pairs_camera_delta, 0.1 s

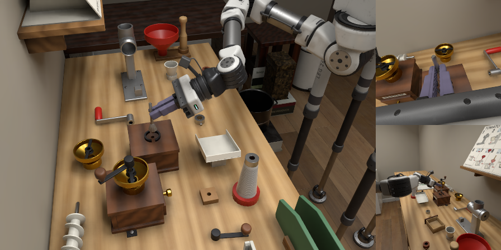R -87 -32 872, -88 45 12, -23 -65 73, 7. Camera 714, 0 -75 -66

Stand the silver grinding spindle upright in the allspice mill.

position x=-1 y=+2 z=+2 rotation rx=+0.0 ry=+0.1 rz=+0.0 grip=-7
